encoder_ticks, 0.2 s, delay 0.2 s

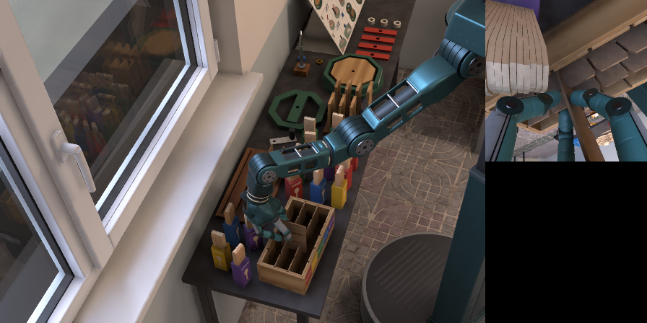R joints -72 56 43 5 -81 -162, 206 532 116, -37 -26 -89, -46 -79 42, 16, tips 0 -16 152, 13 8 153, -15 9 152. Torso joints 656. Base. Camera -586 1179 1527, 56 -39 -73, -64 -76 -9
1234,2681,2536,2105,1121,199,16,0,-16,152,13,8,153,-15,9,152,656,0,0,2048

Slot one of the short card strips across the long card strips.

1234,2681,2535,2105,1121,199,5,0,-9,152,11,6,152,-9,5,152,656,0,0,2048
